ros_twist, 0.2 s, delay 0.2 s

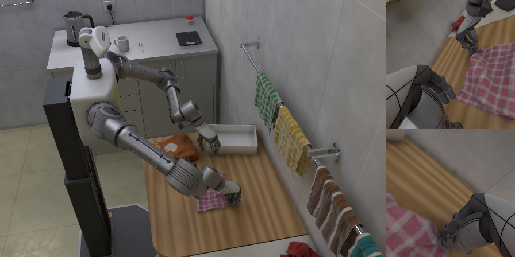R 575 -301 26, 0 0 -100, 100 3 0, 0, tips 18 45 135, 26 56 136, 7 58 136, -11 51 132. L 520 -40 113, 0 0 -100, -70 71 0, 42, tips 14 -21 134, 25 -80 136, 7 -80 135, -11 -80 131. Base. Camera 240 -1406 1400, 12 76 -63, 98 -18 -3

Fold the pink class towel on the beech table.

right_twist: {linear: {x: 0.000, y: -0.014, z: -0.001}, angular: {x: 0.01, y: -0.02, z: -0.03}}
right_gripper: {position: 0.000}
right_thumb: {thumb_x: 0.000, thumb_y: 0.000, thumb_z: 0.000}
right_index: {index_x: 0.000, index_y: 0.000, index_z: 0.000}
right_middle: {middle_x: 0.000, middle_y: 0.000, middle_z: 0.000}
right_ring: {ring_x: 0.000, ring_y: 0.000, ring_z: 0.000}
left_twist: {linear: {x: 0.000, y: 0.000, z: 0.000}, angular: {x: 0.00, y: 0.00, z: 0.00}}
left_gripper: {position: 0.042}
left_thumb: {thumb_x: 0.000, thumb_y: 0.000, thumb_z: 0.000}
left_index: {index_x: 0.000, index_y: 0.000, index_z: 0.000}
left_middle: {middle_x: 0.000, middle_y: 0.000, middle_z: 0.000}
left_ring: {ring_x: 0.000, ring_y: 0.000, ring_z: 0.000}
cmd_vel: {linear: {x: 0.000, y: 0.000}, angular: {z: 0.00}}
